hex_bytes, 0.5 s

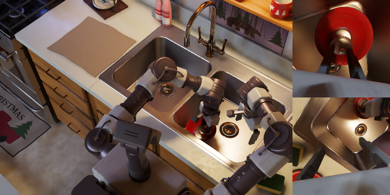R 305 1304 833, -5 100 5, -31 -7 95, 104. L 174 1495 972, -9 100 -3, -31 0 95, 36. Camera 1547, -5 79 61, 100 7 0

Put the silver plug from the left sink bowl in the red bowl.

800800800800800800000855849567800800800A77
